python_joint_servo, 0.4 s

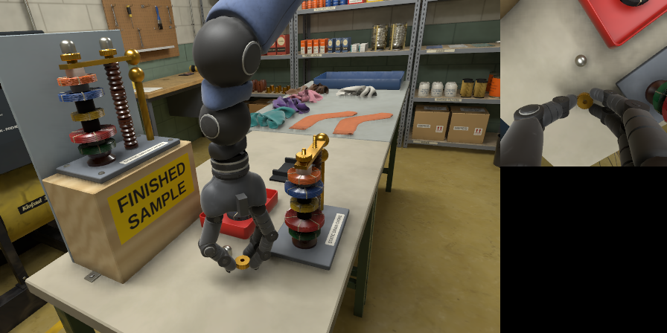R joints -47 135 22 119 -48 10 -56, 643 -411 922, 0 -1 -100, -89 -45 0, 20, tips 0 -22 176, 15 20 178, -15 20 178. Torso joints 702. Base. Camera 560 31 1306, 11 -91 -41, -99 -8 -8
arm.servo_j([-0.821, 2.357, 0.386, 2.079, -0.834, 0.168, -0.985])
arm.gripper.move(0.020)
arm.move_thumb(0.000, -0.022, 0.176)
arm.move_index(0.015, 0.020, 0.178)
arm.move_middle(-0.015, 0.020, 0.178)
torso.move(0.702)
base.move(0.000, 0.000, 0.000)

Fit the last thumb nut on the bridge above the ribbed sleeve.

arm.servo_j([-0.654, 2.339, 0.385, 2.108, -0.925, 0.292, -1.057])
arm.gripper.move(0.005)
arm.move_thumb(0.000, -0.012, 0.173)
arm.move_index(0.015, 0.013, 0.176)
arm.move_middle(-0.015, 0.013, 0.175)
torso.move(0.704)
